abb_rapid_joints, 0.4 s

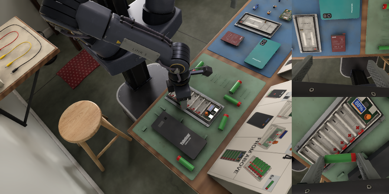R joints -2 44 16 99 -40 52 -14, 475 -112 66, 0 0 -100, 84 -54 0, 64. L joints -3 10 -4 101 -21 70 7, 411 279 235, 0 0 -100, 0 -100 0, 110. Torso joints 503. Base. Camera 780 -364 742, -51 20 -84, 63 75 -20
T_ROB_R: MoveAbsJ [-1.7,43.7,16.0,98.7,-40.5,51.7,-14.1], vmax, fine, tool0;
T_ROB_R: g_MoveTo 63.8;
T_ROB_L: MoveAbsJ [-2.8,9.8,-3.5,101.2,-20.8,70.1,6.7], vmax, fine, tool0;
T_ROB_L: g_MoveTo 110.0;
Set_torso [503.1];
Set_base [0.0,0.0,0.0];

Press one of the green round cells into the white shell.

T_ROB_R: MoveAbsJ [-13.7,41.5,5.8,104.3,-32.7,46.0,30.4], vmax, fine, tool0;
T_ROB_R: g_MoveTo 52.9;
Set_base [0.1,0.1,0.0];
